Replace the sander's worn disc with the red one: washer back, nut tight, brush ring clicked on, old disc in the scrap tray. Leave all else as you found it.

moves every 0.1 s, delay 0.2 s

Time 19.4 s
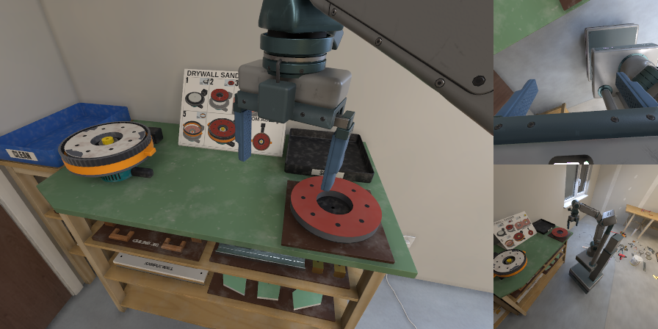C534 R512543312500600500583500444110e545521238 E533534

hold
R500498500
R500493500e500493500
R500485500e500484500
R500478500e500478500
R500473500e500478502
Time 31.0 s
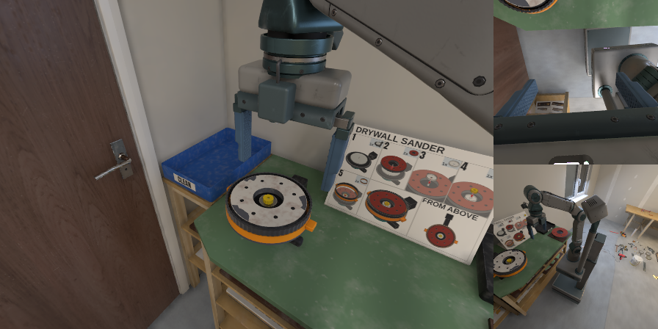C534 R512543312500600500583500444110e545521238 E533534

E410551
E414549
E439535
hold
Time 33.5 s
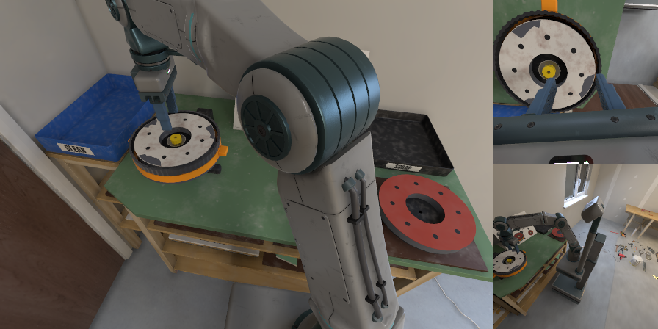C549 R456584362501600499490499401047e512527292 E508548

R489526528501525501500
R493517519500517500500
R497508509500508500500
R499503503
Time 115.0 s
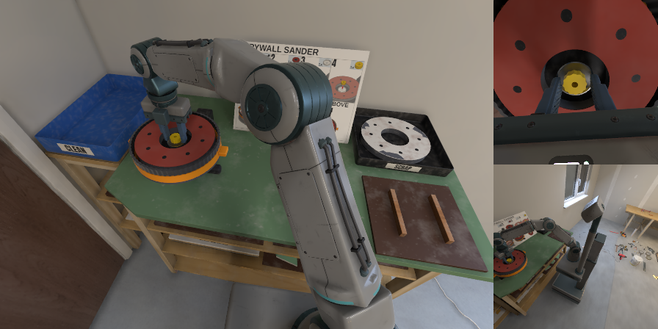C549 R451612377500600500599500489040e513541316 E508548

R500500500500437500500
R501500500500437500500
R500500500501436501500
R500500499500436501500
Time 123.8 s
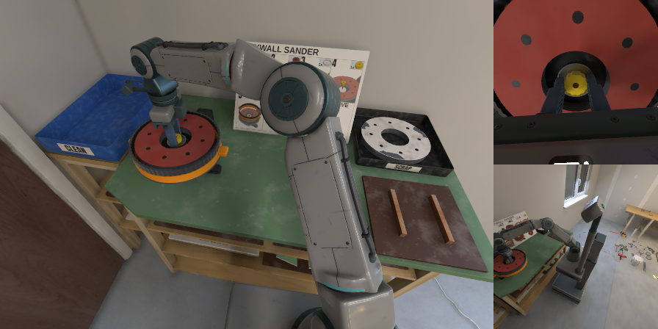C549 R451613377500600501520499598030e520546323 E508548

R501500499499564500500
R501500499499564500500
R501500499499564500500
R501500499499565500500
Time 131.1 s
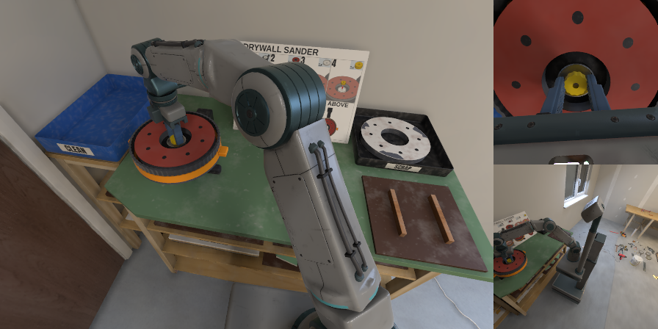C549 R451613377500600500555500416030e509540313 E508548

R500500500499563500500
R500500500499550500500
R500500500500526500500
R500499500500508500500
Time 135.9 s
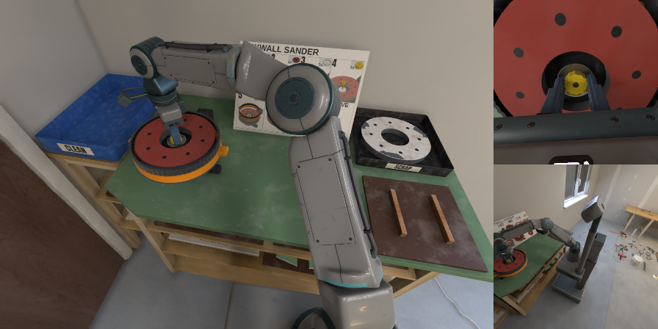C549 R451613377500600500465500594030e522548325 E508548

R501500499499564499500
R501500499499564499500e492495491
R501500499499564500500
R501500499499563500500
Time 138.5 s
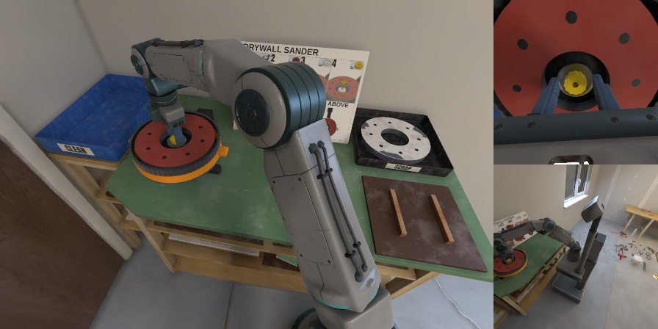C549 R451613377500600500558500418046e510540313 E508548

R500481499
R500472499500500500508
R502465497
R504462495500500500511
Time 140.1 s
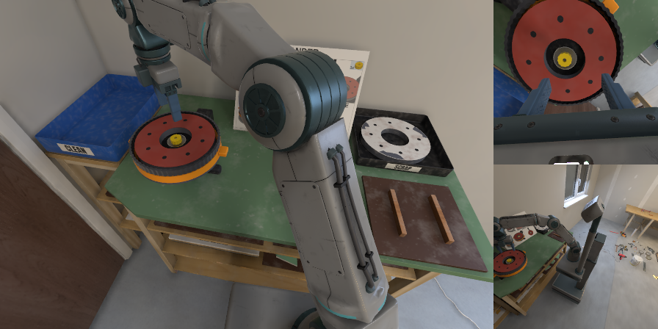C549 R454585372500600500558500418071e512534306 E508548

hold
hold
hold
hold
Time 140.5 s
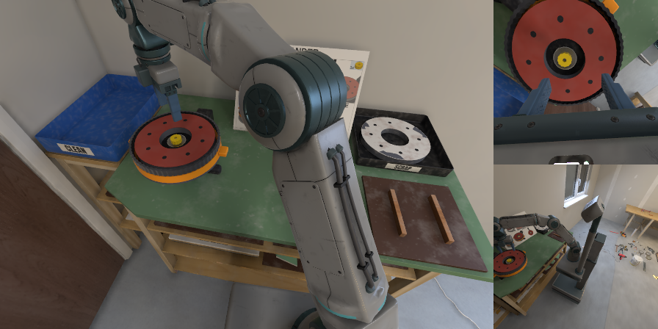C549 R454585372500600500558500418071e512534306 E508548

hold
hold
hold
hold
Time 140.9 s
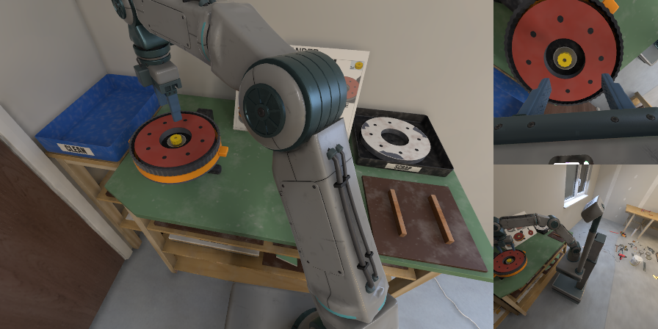C549 R454585372500600500558500418071e512534306 E508548

done
